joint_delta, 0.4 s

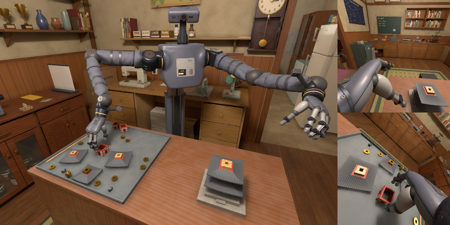R joints 55 103 -94 116 29 -38 88, 357 -550 71, 0 0 -100, 82 -57 0, 61, tips 15 9 125, 24 84 125, 6 85 125, -10 40 66, -21 39 60. L joints 74 17 -33 32 91 -58 -16, 786 145 293, 3 -70 -71, -93 24 -28, 96, tips 15 12 123, 21 -106 124, 4 -106 125, -13 -107 122, -28 -104 102. Torso joints 710. Base. Camera 1151 -387 580, -88 23 -42, 26 97 -1

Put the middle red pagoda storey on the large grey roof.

R497478476482459508541501t500500500i500500500m500500500r500500500l500500500 B500500500
